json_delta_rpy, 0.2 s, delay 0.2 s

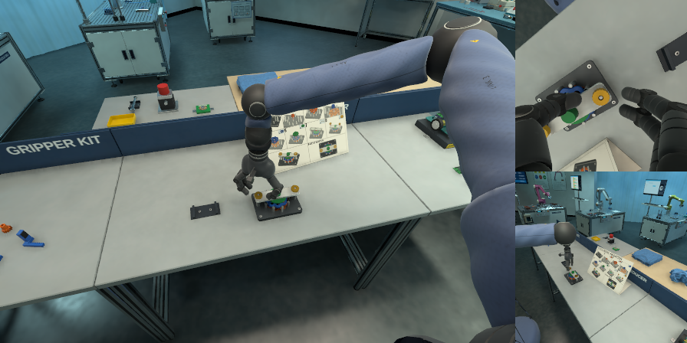R 704 -157 88, 1 0 -100, 59 81 1, 60, tips 0 -42 168, 15 41 169, -15 41 169. Base. Head -13 44. Camera 138 -25 764, 70 -16 -70, -23 -97 0

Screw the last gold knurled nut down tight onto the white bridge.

{"arm": {"position": {"x": -6.8, "y": -6.0, "z": 21.6}, "rotation": {"roll": -0.6, "pitch": -2.4, "yaw": 12.6}, "thumb": {"thumb_x": 0.0, "thumb_y": -0.9, "thumb_z": 0.4}}}
